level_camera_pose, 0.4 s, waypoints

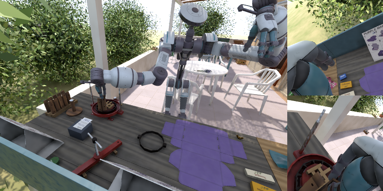R -307 523 898, 3 100 7, -12 -6 99, 3, tips 22 45 153, 30 68 154, 6 69 154. L 547 109 668, 0 100 0, 13 0 99, 119, tips 21 14 152, 30 -130 154, 6 -130 154. Base. Camera 743, 2 49 87, 100 -4 0
R423631474503600507488494599003t500500500i500500500m500500500 L637527417500600500513500599119t500500500i500500500m500500500 B500500500

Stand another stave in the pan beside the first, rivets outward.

R424636474503600507488494599000t501514496i499490496m500495498
